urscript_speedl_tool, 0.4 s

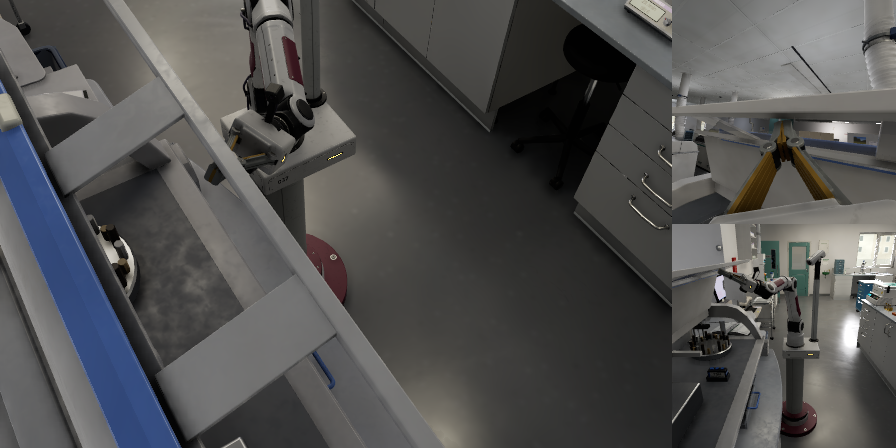R -170 770 657, -34 -44 -83, -83 -27 48, 0. Camera 2315, 1 81 59, 100 -1 0

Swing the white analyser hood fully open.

speedl(in_tool([0.005, 0.014, 0.025, -0.01, 0.02, 0.00]), a=5)
rq_move(255)
